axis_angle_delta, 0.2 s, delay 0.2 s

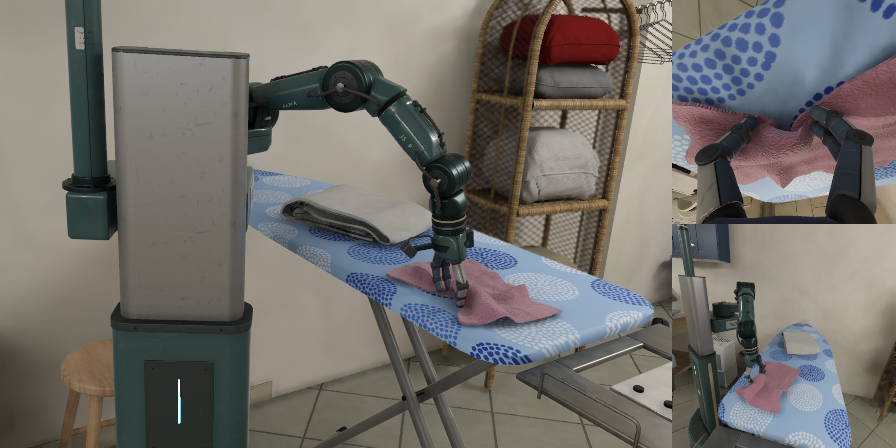R -24 -473 918, 9 -16 -98, 98 21 5, 52, tips 0 -34 122, 10 33 123, -10 33 123. Camera -1167 -163 1385, 95 -8 -29, -6 -100 6

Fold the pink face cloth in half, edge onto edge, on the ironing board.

position: 0.2 0.1 -0.2; rotation: -0.02 0.00 1.00 1.8; gripper: 9.8; thumb: 0.0 -2.6 -0.1; index: 0.0 2.7 -0.1; middle: 0.0 2.8 -0.1
